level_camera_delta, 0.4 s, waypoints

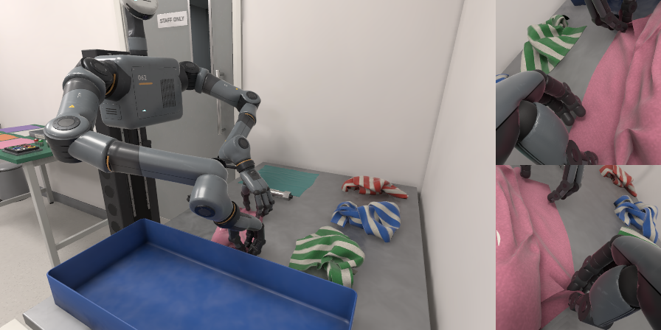R -9 444 606, 2 100 2, 78 -2 62, 0, tips 18 45 120, 24 58 124, 6 56 123, -13 52 121. L 19 439 812, 1 100 -2, -64 2 77, 44, tips 16 -16 124, 26 -77 125, 6 -77 125, -15 -77 121. Base. Camera 1260, 0 32 95, 100 0 0

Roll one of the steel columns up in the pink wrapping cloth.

R500501500500500500501t502514494i499486494m500496498r500501500 L506500501500500500499t500500500i500500500m500500500r500500500 B500500500
